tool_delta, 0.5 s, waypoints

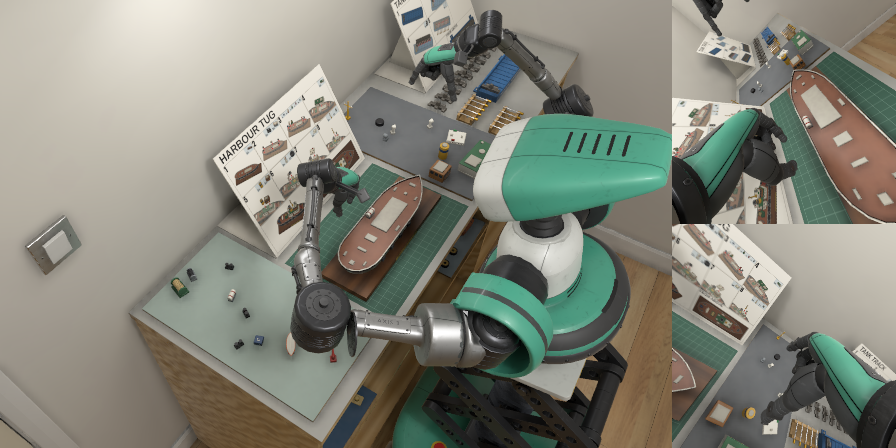R 242 896 1177, -1 100 0, -83 -1 55, 72, tips 15 -12 123, 15 105 124, 6 44 74, -9 40 66, -21 39 60. L 21 1031 905, -4 100 1, -52 -1 -85, 19, tips 15 -23 124, 15 -71 125, 7 -44 73, -10 -40 63, -22 -38 57. Base. Camera 1155, 0 77 64, 100 0 0

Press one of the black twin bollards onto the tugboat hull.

R500500500500500500499t500500500i500500501m500500501r500500500l500500500 L372658493498483473501t500500500i500500500m500500501r500500502l501499503 B500500500
